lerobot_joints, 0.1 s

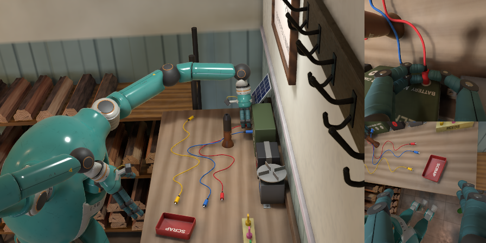R joints 10 126 45 138 121 -47 136, 360 -122 174, 36 46 -81, 47 -84 -26, 126, tips 0 -75 146, 12 74 147, -12 74 147. L joints 93 89 -72 56 117 -84 -90, 551 541 33, 14 -25 -96, -18 94 -28, 5, tips 0 13 128, 12 -9 130, -12 -10 131. Torso joints 410. Base. Camera 975 -1133 1141, -33 78 -52, 93 35 -8
{"right_j1.pos": 9.7, "right_j2.pos": 126.1, "right_j3.pos": 45.0, "right_j4.pos": 138.0, "right_j5.pos": 121.1, "right_j6.pos": -47.0, "right_j7.pos": 136.4, "right_grip.pos": 100, "right_thumb_x.pos": 0.0, "right_thumb_y.pos": -74.9, "right_thumb_z.pos": 145.6, "right_index_x.pos": 11.5, "right_index_y.pos": 73.6, "right_index_z.pos": 146.7, "right_middle_x.pos": -11.5, "right_middle_y.pos": 73.6, "right_middle_z.pos": 146.7, "left_j1.pos": 92.9, "left_j2.pos": 89.5, "left_j3.pos": -72.4, "left_j4.pos": 56.4, "left_j5.pos": 117.5, "left_j6.pos": -83.6, "left_j7.pos": -90.1, "left_grip.pos": 4, "left_thumb_x.pos": 0.0, "left_thumb_y.pos": 12.9, "left_thumb_z.pos": 128.3, "left_index_x.pos": 11.5, "left_index_y.pos": -9.2, "left_index_z.pos": 129.7, "left_middle_x.pos": -11.5, "left_middle_y.pos": -10.0, "left_middle_z.pos": 130.8, "t1.pos": 410.4, "forward.pos": 0.0, "left.pos": 0.0, "turn_left.pos": 0.0}

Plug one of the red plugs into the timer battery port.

{"right_j1.pos": 9.2, "right_j2.pos": 126.7, "right_j3.pos": 44.9, "right_j4.pos": 137.5, "right_j5.pos": 121.2, "right_j6.pos": -46.6, "right_j7.pos": 136.0, "right_grip.pos": 100, "right_thumb_x.pos": 0.0, "right_thumb_y.pos": -74.9, "right_thumb_z.pos": 145.6, "right_index_x.pos": 11.5, "right_index_y.pos": 73.6, "right_index_z.pos": 146.8, "right_middle_x.pos": -11.5, "right_middle_y.pos": 73.6, "right_middle_z.pos": 146.8, "left_j1.pos": 93.6, "left_j2.pos": 87.0, "left_j3.pos": -72.3, "left_j4.pos": 52.1, "left_j5.pos": 116.7, "left_j6.pos": -84.4, "left_j7.pos": -91.5, "left_grip.pos": 0, "left_thumb_x.pos": 0.0, "left_thumb_y.pos": 1.7, "left_thumb_z.pos": 121.5, "left_index_x.pos": 11.5, "left_index_y.pos": 0.4, "left_index_z.pos": 124.6, "left_middle_x.pos": -11.5, "left_middle_y.pos": 2.9, "left_middle_z.pos": 123.5, "t1.pos": 410.4, "forward.pos": -0.2, "left.pos": -0.1, "turn_left.pos": 0.0}
